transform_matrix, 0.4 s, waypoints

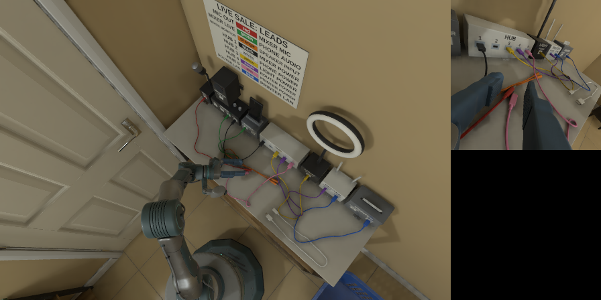R 544 55 904, 47 -82 -33, -84 -53 12, 40. Base. Camera 273 -177 2046, 27 28 -92, 45 -88 -14
matrix: 0.272 -0.837 0.474 0.544 -0.220 -0.534 -0.816 0.055 0.937 0.118 -0.330 0.904; gripper: 0.040
base: 0.000 0.000 0.000

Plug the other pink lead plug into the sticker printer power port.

matrix: 0.297 -0.772 0.562 0.546 -0.188 -0.625 -0.758 0.053 0.936 0.120 -0.331 0.899; gripper: 0.025
